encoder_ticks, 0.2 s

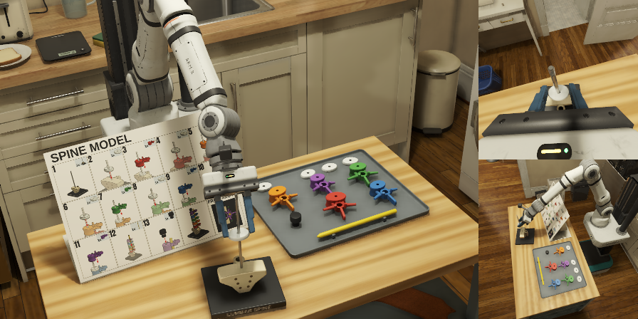R joints -2 26 102 -45 13 -126, 733 -8 1017, 68 -13 -73, -19 -98 0, 42. Torso joints 464. Base. Camera 1768 -372 1893, -79 29 -54, 38 92 -6
2022,2342,3211,1536,2194,618,42,464,0,0,2048

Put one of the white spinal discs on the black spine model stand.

2020,2379,3232,1292,2166,871,32,464,0,0,2048
